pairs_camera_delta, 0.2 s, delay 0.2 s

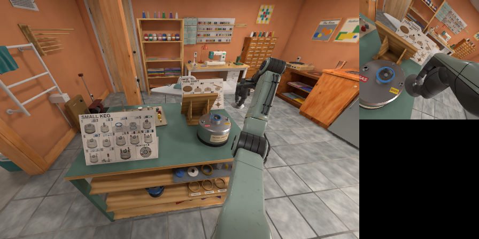R 354 -105 738, 0 78 62, -2 -62 78, 6, tips 19 38 148, 21 72 150, 8 54 76, -13 52 67. Base. Head 57 36. Camera 652, 0 -81 -59

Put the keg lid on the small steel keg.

position x=-77 y=+29 z=+45 rotation rx=-0.5 ry=-6.0 rz=-3.8 grip=-6 thumb thumb_x=+1 thumb_y=+9 thumb_z=-2 index index_x=+1 index_y=-7 index_z=-2 middle middle_x=+0 middle_y=-1 middle_z=+0 ring ring_x=+0 ring_y=+0 ring_z=+0 | head pan=-0.1 tilt=+0.0
